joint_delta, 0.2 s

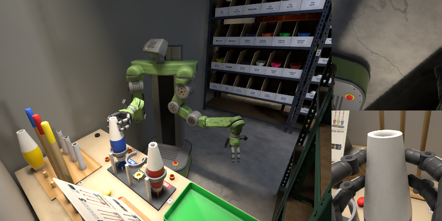R joints -28 -27 75 91 -17 -65 130, 597 -56 897, 100 0 -1, 0 -100 0, 37, tips 19 -27 145, 18 26 145, -18 32 146, -18 -33 146. L joints 74 -28 82 54 128 137 -106, 187 561 513, 0 0 -100, 94 33 0, 126, tips 18 74 147, 18 -74 147, -18 -74 147, -18 74 147. Torso joints 342. Base. Camera 1194 445 1341, -84 -31 -45, -32 95 -5

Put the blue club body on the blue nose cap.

R500484470512475534514485t500529487i500458478m500451475r500550474
